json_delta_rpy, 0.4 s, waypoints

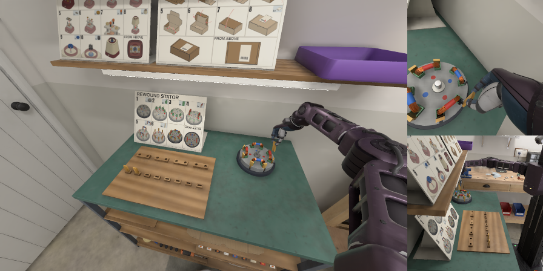R 575 -419 976, -26 17 -95, 96 1 -26, 5, tips 13 27 104, 13 52 105, 6 38 56, -9 35 50, -18 34 45. Base. Head -7 39. Camera 136 -14 1419, 77 -10 -63, -13 -99 0

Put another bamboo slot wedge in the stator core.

{"arm": {"position": {"x": 0.3, "y": 2.1, "z": -8.5}, "rotation": {"roll": 0.0, "pitch": -1.2, "yaw": -1.5}, "grip": 0.00, "thumb": {"thumb_x": -0.1, "thumb_y": 4.8, "thumb_z": -1.6}, "index": {"index_x": 0.7, "index_y": -5.2, "index_z": -1.3}, "middle": {"middle_x": 0.0, "middle_y": 0.0, "middle_z": -0.1}, "ring": {"ring_x": -0.2, "ring_y": 0.2, "ring_z": -0.1}, "little": {"little_x": 0.4, "little_y": 0.0, "little_z": -0.1}}, "base": {"forward": 0.1, "left": -0.1, "turn_left": 0.0}, "head": {"pan": 0.2, "tilt": 0.1}}
